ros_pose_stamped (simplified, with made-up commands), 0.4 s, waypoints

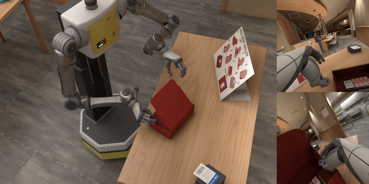R 570 -106 105, 84 42 -35, 49 -86 15, 2, tips 18 46 133, 25 66 135, 6 62 134, -11 46 60. L 532 145 242, 41 -25 -87, -90 -24 -36, 59, tips 12 -14 134, 25 -89 135, 7 -89 135, -11 -43 71. Base. Camera 1189 -866 1592, -43 45 -78, 76 64 -5
right_pose: {position: {x: 0.5702, y: -0.1059, z: 0.1053}, orientation: {x: -0.783, y: -0.251, z: -0.562, w: 0.087}}
right_gripper: {position: 0.0017}
right_thumb: {thumb_x: 0.0178, thumb_y: 0.0457, thumb_z: 0.1329}
right_index: {index_x: 0.0254, index_y: 0.0656, index_z: 0.1348}
right_middle: {middle_x: 0.0061, middle_y: 0.0615, middle_z: 0.1341}
right_ring: {ring_x: -0.0107, ring_y: 0.0460, ring_z: 0.0604}
left_pose: {position: {x: 0.5315, y: 0.1451, z: 0.2422}, orientation: {x: -0.746, y: 0.617, z: -0.248, w: 0.036}}
left_gripper: {position: 0.0589}
left_thumb: {thumb_x: 0.0125, thumb_y: -0.0136, thumb_z: 0.1342}
left_index: {index_x: 0.0252, index_y: -0.0889, index_z: 0.1353}
left_middle: {middle_x: 0.0072, middle_y: -0.0885, middle_z: 0.1352}
left_ring: {ring_x: -0.0109, ring_y: -0.0432, ring_z: 0.0710}
base: {forward: 0.0000, left: 0.0000, turn_left: 0.000}

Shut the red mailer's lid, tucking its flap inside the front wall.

right_pose: {position: {x: 0.5700, y: -0.1048, z: 0.1039}, orientation: {x: -0.784, y: -0.254, z: -0.560, w: 0.091}}
right_gripper: {position: 0.0000}
right_thumb: {thumb_x: 0.0128, thumb_y: 0.0587, thumb_z: 0.1282}
right_index: {index_x: 0.0240, index_y: 0.0585, index_z: 0.1322}
right_middle: {middle_x: 0.0058, middle_y: 0.0518, middle_z: 0.1293}
right_ring: {ring_x: -0.0106, ring_y: 0.0458, ring_z: 0.0607}
left_pose: {position: {x: 0.5549, y: 0.0937, z: 0.2631}, orientation: {x: -0.692, y: 0.701, z: -0.160, w: 0.071}}
left_gripper: {position: 0.0591}
left_thumb: {thumb_x: 0.0123, thumb_y: -0.0136, thumb_z: 0.1342}
left_index: {index_x: 0.0253, index_y: -0.0888, index_z: 0.1353}
left_middle: {middle_x: 0.0071, middle_y: -0.0886, middle_z: 0.1352}
base: {forward: 0.0000, left: 0.0001, turn_left: 0.000}
